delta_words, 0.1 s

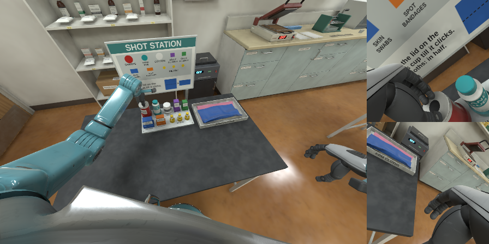R 435 406 139, 0 100 0, 23 0 97, 62, tips 15 8 124, 21 86 125, 4 85 125. L -236 487 540, 0 100 1, 34 1 -94, 24, tips 15 -28 124, 21 -66 125, 4 -67 125. Base. Camera 609, 0 78 63, 100 0 0

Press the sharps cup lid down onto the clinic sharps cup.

R right 0 open 1t500500500i500500500m500500500 L down 9 near 1 tipaway 0 open 1t500501500i500499500m500500500 B500500500
